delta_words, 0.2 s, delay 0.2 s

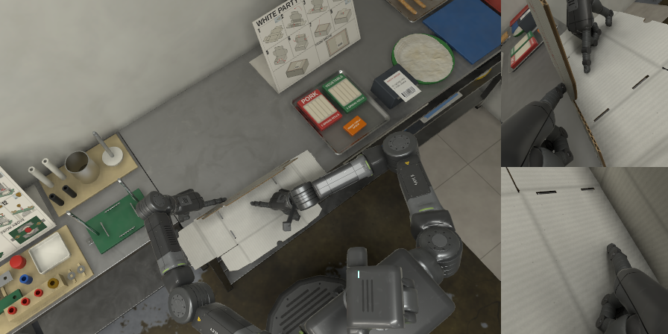R 44 1447 459, 21 97 -12, -87 24 44, 69, tips 15 16 107, 30 155 78, 6 44 74, -10 40 66, -21 39 60. L -251 1401 453, 0 100 1, -88 0 -48, 66, tips 16 -16 107, 28 -150 89, 6 -43 74, -10 -40 66, -22 -39 60. Base. Camera 2261, -5 91 40, 100 5 0

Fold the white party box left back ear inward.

R right 3 down 6 away 1 tipnear 1 tipright 3 close 4t500500500i488492513m500500500r500500500l500499500 L left 37 away 17 tipnear 4 ccw 9 tipleft 6 close 5t500500501i501511513m500500500r500500500l500500500 B500500500
